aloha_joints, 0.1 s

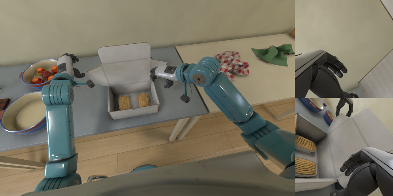R joints 25 31 -26 123 36 -69 -9, 481 -133 146, 32 3 -95, 64 73 24, 46, tips 15 17 124, 21 78 125, 4 78 125. L joints 17 0 -4 112 -15 -46 27, 599 218 185, 67 -7 -74, -73 -27 -63, 52, tips 15 -13 125, 21 -80 126, 4 -79 126. Torso joints 329. Base. Camera 130 -12 572, 54 -10 -83, -17 -98 0
[0.288, -0.005, -0.074, 1.953, -0.256, -0.800, 0.470, 0.54, 0.015, -0.013, 0.125, 0.021, -0.080, 0.126, 0.004, -0.079, 0.126, 0.440, 0.540, -0.453, 2.148, 0.629, -1.204, -0.153, 0.48, 0.015, 0.017, 0.124, 0.021, 0.078, 0.125, 0.004, 0.078, 0.125, 0.329, 0.000, 0.000, 0.000]

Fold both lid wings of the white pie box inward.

[0.299, -0.003, -0.099, 1.935, -0.287, -0.799, 0.505, 0.53, 0.015, -0.014, 0.125, 0.021, -0.079, 0.126, 0.004, -0.079, 0.126, 0.339, 0.555, -0.355, 2.190, 0.570, -1.128, -0.073, 0.52, 0.015, 0.014, 0.124, 0.021, 0.079, 0.126, 0.004, 0.079, 0.125, 0.330, 0.000, 0.000, 0.000]
